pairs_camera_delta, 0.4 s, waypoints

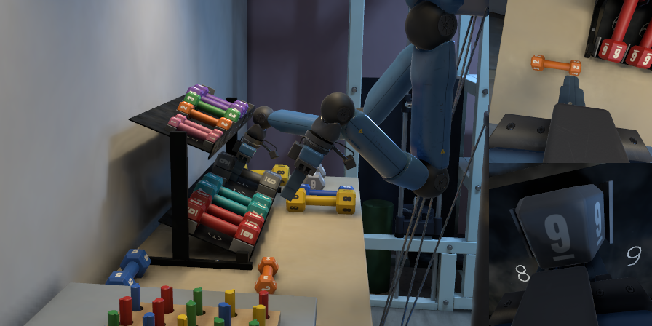R -33 44 2191, -44 86 25, 15 -21 97, 38. L 100 70 1493, -48 85 23, 12 -20 97, 0. Base. Camera 587, 0 -98 -21

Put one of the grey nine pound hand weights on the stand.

R: position x=-1 y=+2 z=+0 rotation rx=+0.9 ry=-0.7 rz=+3.2 grip=+16 | L: position x=+2 y=+0 z=-1 rotation rx=+0.1 ry=+0.0 rz=+0.1 | base forward=+0 left=+0 turn_left=+0.0
